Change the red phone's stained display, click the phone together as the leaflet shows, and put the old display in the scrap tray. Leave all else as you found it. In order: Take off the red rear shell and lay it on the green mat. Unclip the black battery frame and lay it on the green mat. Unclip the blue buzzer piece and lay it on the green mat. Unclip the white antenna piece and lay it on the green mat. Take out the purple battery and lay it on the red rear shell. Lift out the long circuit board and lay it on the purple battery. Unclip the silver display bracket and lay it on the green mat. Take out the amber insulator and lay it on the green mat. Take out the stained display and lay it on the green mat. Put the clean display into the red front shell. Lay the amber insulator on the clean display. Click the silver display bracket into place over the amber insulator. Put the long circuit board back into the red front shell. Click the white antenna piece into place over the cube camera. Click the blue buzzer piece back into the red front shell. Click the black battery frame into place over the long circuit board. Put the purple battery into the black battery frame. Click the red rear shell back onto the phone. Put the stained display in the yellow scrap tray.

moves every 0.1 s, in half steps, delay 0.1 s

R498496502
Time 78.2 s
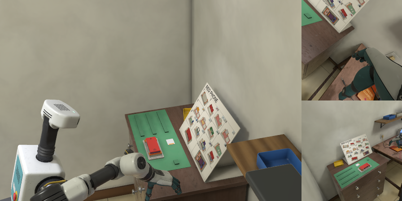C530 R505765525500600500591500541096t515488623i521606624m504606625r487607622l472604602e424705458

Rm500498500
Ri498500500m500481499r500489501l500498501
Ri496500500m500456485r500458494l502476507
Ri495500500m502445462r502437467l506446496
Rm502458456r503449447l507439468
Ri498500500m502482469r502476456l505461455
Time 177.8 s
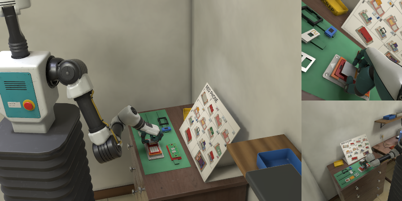C530 R494793643501600500598499520019t517524606i517570608m506544567r490541560l479540554e452735559

hold
hold
R496502501500502500500
R496508501500504500500
R496510503
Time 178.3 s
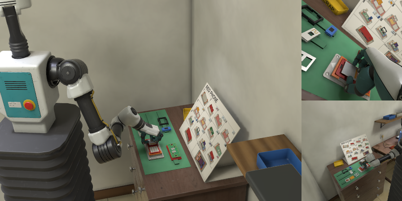C530 R494793642501600500598499520019t517524606i517570608m506544567r490541560l479540554e451735559

R497506504
R500504502
Rt500502500
Rt500501500i500499500
Rt500499500i500501500
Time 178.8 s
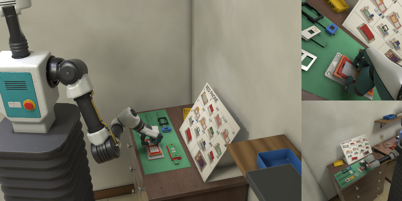C530 R494796643501600500598499519019t517524606i517570608m506544567r490541560l479540554e450736560

Rt500497500i500504500
Rt499495500i499506500
hold
hold
hold
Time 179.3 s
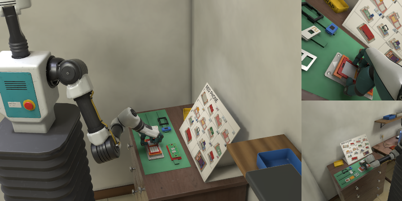C530 R494796643501600500598499519025t516519607i516575608m506544567r490541560l479540554e450736560

hold
Ri500502501
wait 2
R497488506i499500500m500500502r500500501l500500501
R492476515i500499499m500500503r500500502l500500502
R482478544m500500504
R470488571m500500504r500500502l500500502
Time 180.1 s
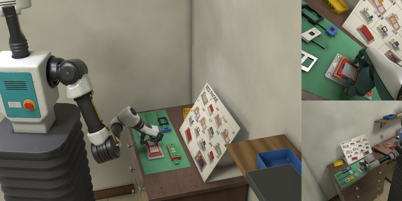C530 R494793644501600500598499519027t516518607i516577608m506544569r490541561l479540555e450736561

R462494592i500499500r500500502l500500502
R458496601500498498500m500500502
R458498603r500500502l500500502
R458500601500498500500m500500501
R461502594r500499501
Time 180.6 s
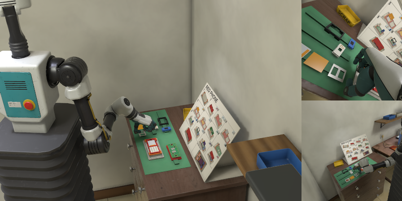C530 R484792667501600500598499520026t516518607i516575608m506544573r490541564l479540558e436744584

R467508580r500499501l500499501
R477516551
R489520523
R496514503
hold
